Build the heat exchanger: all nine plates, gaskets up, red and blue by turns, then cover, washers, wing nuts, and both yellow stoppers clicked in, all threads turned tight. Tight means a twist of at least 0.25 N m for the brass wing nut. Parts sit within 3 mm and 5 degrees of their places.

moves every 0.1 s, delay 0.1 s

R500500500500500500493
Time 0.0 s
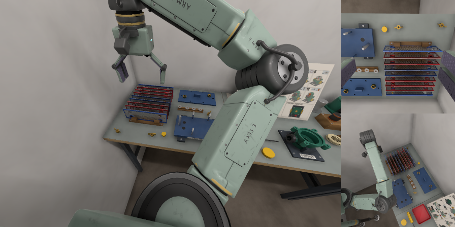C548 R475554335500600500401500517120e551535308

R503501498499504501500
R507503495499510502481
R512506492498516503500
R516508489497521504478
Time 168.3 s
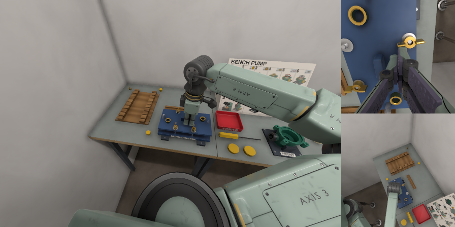C548 R521604331500600500475499403000e584549265

R526500493
R522500488
R516500485500500500500
R511500482
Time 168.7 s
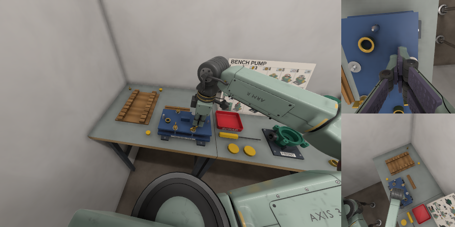C548 R531605328500600500475500403000e586551255

R503500481
R495501482
R486501485
R480500490
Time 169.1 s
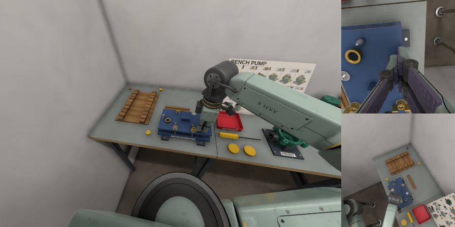C548 R532605321500600500475500403000e586551249

R476500497e498495514
R474500502e497494521
R476500508e495492525
R479500513e494492526
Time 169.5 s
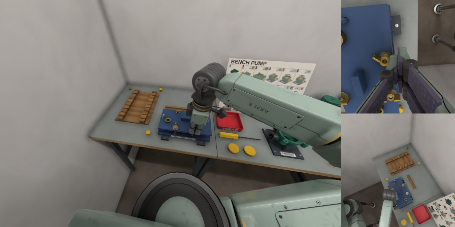C548 R521605320500600500475500403000e585548258

R484500517e494495526
R491500518
R500500518
R508500516
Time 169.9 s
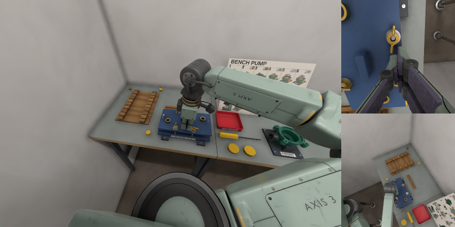C548 R516605326500600499475500403000e583546266

R515500514
R521500509
R525500503
R527500497
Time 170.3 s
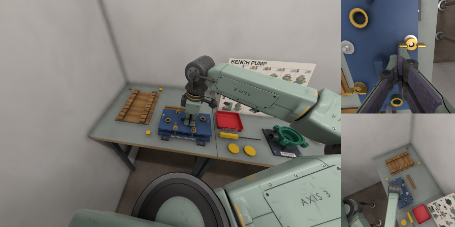C548 R521605331500600499475499403000e583547266

R524500490
R520500486
R513500483
R507501482
